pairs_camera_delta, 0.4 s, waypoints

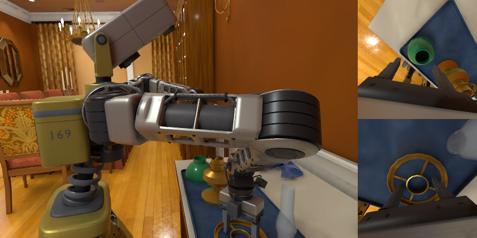R 172 325 607, 3 98 17, 71 10 -70, 74. L 82 98 996, 4 98 18, 63 11 -77, 84. Base. Camera 1217, -4 -98 -18

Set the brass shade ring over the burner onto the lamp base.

R: position x=+0 y=+0 z=+0 rotation rx=+0.0 ry=+0.0 rz=-0.1 grip=-36 | L: position x=+0 y=+0 z=+0 | base forward=+0 left=+0 turn_left=+0.0
